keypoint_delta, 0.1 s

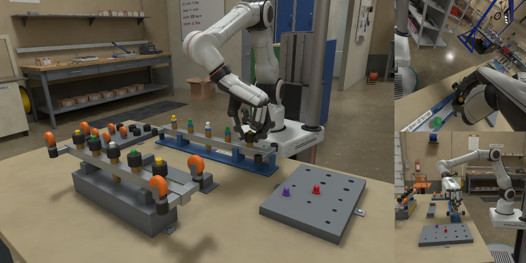R 143 296 791, 0 100 1, 98 0 -22, 23, tips 21 46 176, 34 90 177, 8 90 177, -14 57 89, -30 56 80. Base. Camera 402, -2 33 94, 100 5 0

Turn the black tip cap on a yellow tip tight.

R500499502519500504482500492t502511497i499494499m500494498r499500496l501501497 B500500500
